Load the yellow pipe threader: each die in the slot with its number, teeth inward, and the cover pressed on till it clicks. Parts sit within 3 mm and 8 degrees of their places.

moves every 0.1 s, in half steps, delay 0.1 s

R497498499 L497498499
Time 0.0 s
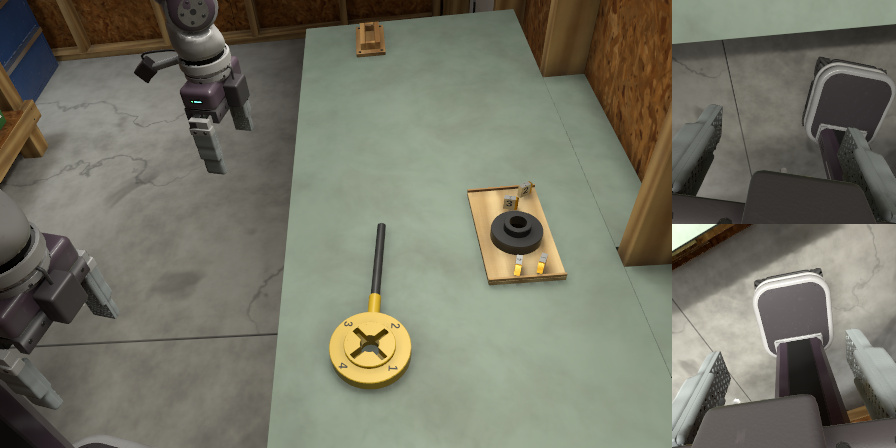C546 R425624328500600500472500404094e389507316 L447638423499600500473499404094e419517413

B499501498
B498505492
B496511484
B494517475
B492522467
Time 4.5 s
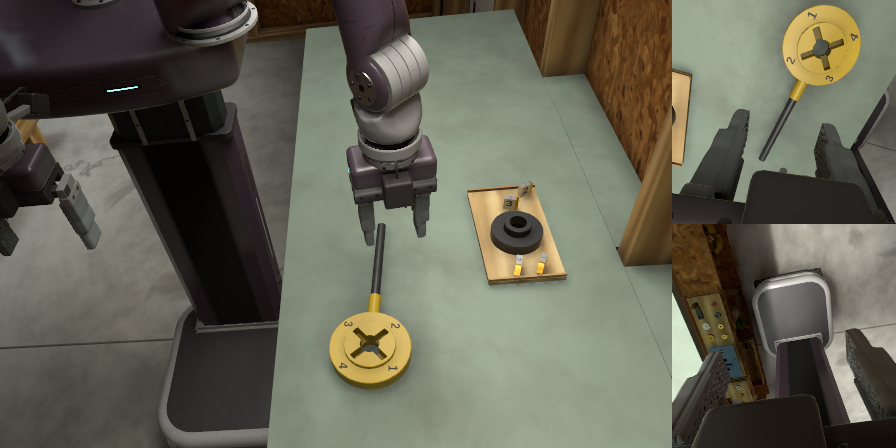C546 R403624366500600500400500499094e382507397 L506641377499600501402499482054e487519397

L578542587500430500500
L580544590502426499500
L580542590501426497500
L580542590501426497500
L582542589501426497500
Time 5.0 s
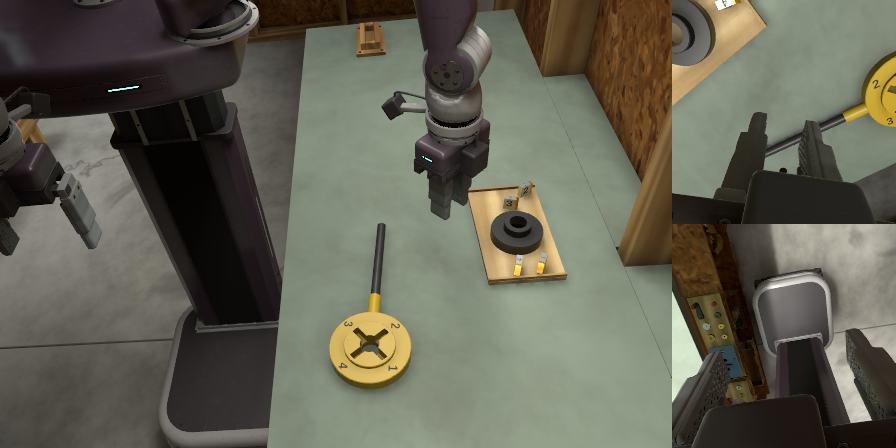C546 R403624366500600500400500499094e382507397 L527652399499600500432499427028e505528410

L583542591501426497500
L583544591501426497500
L583544591503426496500
L582542589503426496500
L579542588501426497500
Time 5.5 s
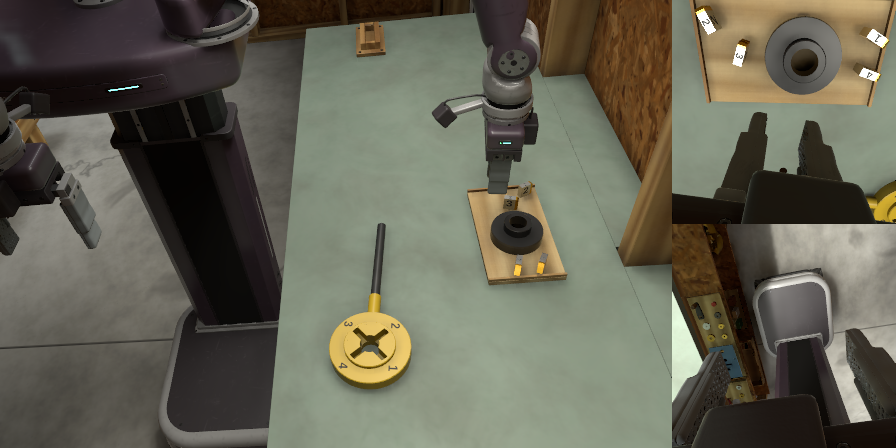C546 R403624366500600500400500499094e382507397 L549664422499600500492500400028e519542427

L576542586501430497500
L563540572501442497500
L548534553501456497500
L526524529501474497500
L509512511
